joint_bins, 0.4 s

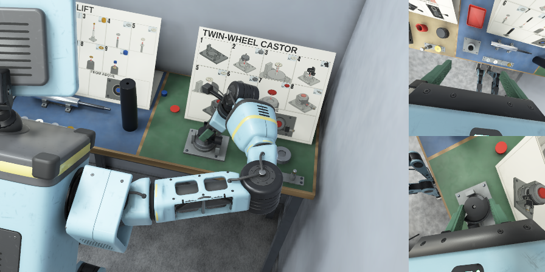R joints 143 76 -111 98 -65 74 117, 504 -401 69, 7 41 -91, 99 -17 1, 54. L joints 161 42 -96 87 -64 110 -132, 512 261 317, 0 0 -100, 0 -100 0, 110. Torso joints 279. Base. Camera -435 -490 1175, 64 6 -77, 19 -98 8

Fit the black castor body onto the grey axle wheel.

120 128 126 128 126 119 125 112 128 128 128 128 128 128 128 255 128 128 128 128
